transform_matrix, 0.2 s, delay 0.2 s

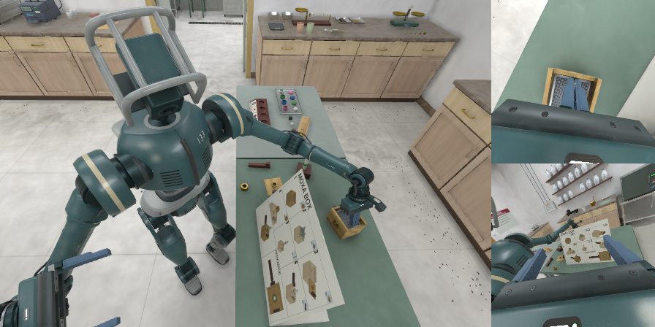R 328 -307 427, 34 94 -7, 91 -34 -22, 110. L 576 405 79, 30 -14 -94, -42 -91 0, 1. Base. Camera 582 -217 894, -47 48 -74, 70 71 2
right matrix: 0.226 0.914 0.338 0.328 -0.009 -0.345 0.939 -0.307 0.974 -0.215 -0.070 0.427; gripper: 0.110
left matrix: 0.856 -0.420 0.303 0.576 -0.396 -0.908 -0.140 0.405 0.333 0.000 -0.943 0.079; gripper: 0.001
base: 0.000 0.000 0.000

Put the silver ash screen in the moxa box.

left matrix: 0.856 -0.419 0.302 0.576 -0.395 -0.908 -0.140 0.404 0.333 0.000 -0.943 0.049; gripper: 0.000
